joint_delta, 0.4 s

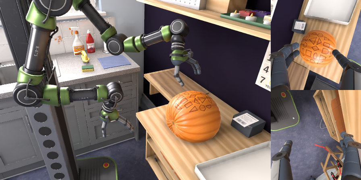R joints -7 -31 117 5 -107 16, 258 -205 67, 30 -6 -95, 94 -14 31, 126, tips 0 -75 146, 12 74 147, -12 74 147. L joints -29 35 79 34 -107 56, 626 -152 321, 45 -27 -85, -84 -44 -30, 90, tips 0 54 145, 12 -53 147, -12 -53 147. Torso joints 815. Base. Camera 241 -981 778, 12 85 -52, 99 -15 -1

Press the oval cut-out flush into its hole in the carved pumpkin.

R500500500500500499500i500500500m500500500 L495485536498517507501t500500500i500500500m500500500 B500500500
